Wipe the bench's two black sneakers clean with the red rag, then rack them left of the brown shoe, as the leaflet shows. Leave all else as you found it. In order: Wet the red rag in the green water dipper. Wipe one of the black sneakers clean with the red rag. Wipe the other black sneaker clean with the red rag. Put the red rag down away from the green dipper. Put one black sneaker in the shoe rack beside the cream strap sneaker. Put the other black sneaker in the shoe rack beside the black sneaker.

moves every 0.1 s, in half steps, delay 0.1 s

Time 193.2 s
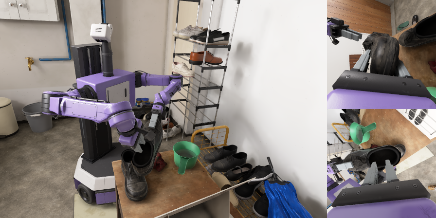C525 R486616409524586544477550416025e403583425 L495626452481541411508591541061e531603580

R496500498 B470501467
L494496499 B460501461
R497498499 B451501453
B444502443
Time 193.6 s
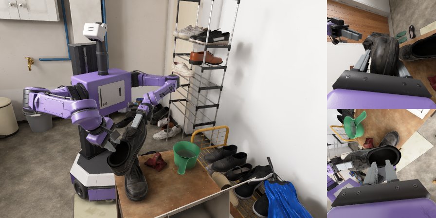C525 R457616408530586541467550420025e381583433 L472625450471541414513591539061e525603574

L500500500498502501500 B438502432
L497498499 B434503425
R496500498 B432503422
B432503420
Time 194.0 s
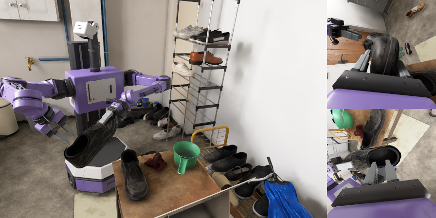C525 R409616419537587534451549428025e339583456 L431626457453541422520591536061e508602567

R488502496 L491498497497500499500 B435503423
B439503426
B444503431
R517490510 B452502442
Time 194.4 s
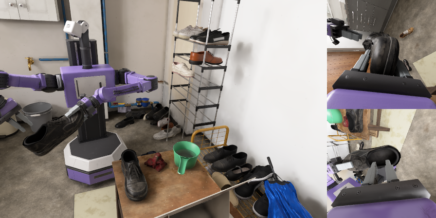C525 R357617438545586526438550440025e297583492 L387626471438542433528591531061e488602563

L509500499 B461501453
R500508493 L500502493 B472500465
L502500496 B482500477
R508498502
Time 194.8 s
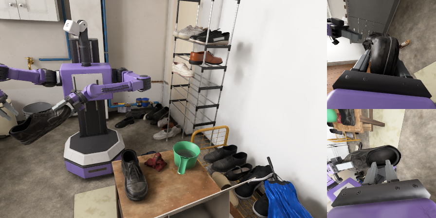C525 R333616455547586520431550448025e277583518 L367626483431541441531591527061e476602563

R509500499 L509498499 B499500501
B501500511
B501500520
B500500529
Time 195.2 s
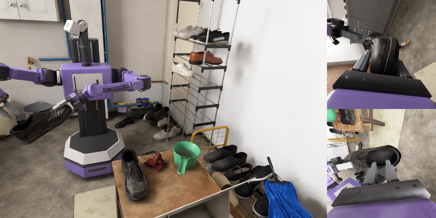C525 R336617455546586521431550447025e276583520 L369626484431541440531591528061e475602565

B500500538
R503500501 L503498501 B500500547
L503498501 B500500555
L503498501498498501500 B500500561
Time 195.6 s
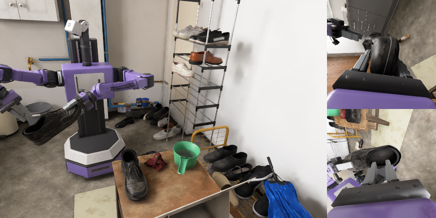C525 R354616453544586526437550440025e286583512 L384626485438541433528591531061e480602576

R503498501 B500500567
L501496502 B500500573
R503500501 B500500578
B500500582
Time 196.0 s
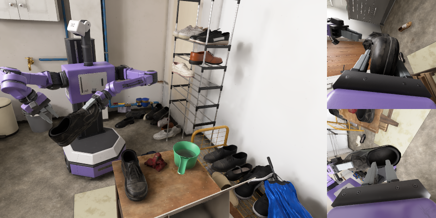C525 R385616454538586534450550429025e307583499 L408626491453541422521591536061e485602598

B500500586
B500500589
L501498502 B500500590
B499500591
